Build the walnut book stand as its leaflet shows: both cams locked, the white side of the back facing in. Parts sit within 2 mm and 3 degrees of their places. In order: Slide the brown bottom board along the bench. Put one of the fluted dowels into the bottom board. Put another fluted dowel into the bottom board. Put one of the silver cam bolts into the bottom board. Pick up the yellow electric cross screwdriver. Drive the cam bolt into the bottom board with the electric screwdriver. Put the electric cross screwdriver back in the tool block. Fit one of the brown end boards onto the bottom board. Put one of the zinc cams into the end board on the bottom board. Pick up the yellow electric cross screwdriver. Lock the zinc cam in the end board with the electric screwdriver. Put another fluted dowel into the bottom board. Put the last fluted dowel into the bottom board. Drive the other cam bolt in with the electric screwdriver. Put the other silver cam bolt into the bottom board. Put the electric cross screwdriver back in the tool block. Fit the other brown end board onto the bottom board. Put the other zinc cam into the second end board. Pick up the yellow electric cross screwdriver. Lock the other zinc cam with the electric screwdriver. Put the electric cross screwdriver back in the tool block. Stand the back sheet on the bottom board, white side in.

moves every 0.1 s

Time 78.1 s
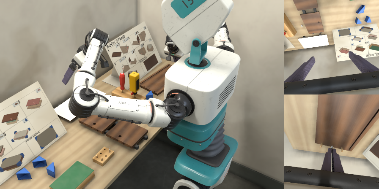C536 R557776708527586542416500555005e600687649 L424694549452582531445500416128e451659456

hold
hold
R499501498
hold
R499501499
hold
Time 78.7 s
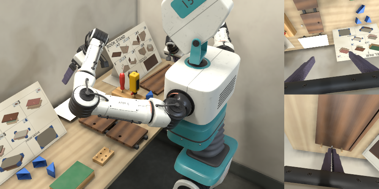C536 R557776708527586542416500555005e600687649 L424693549452582531445500416128e451659456

hold
R500501500
R501501501
hold
hold
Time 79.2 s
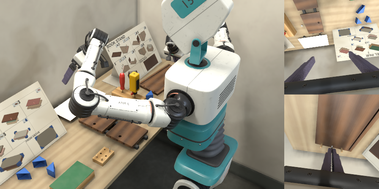C536 R557776708527587542416500555005e600687649 L424693549452582531445500416128e451659456

R501502502
R502502502
R502502503
hold
R502502502
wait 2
R502500501
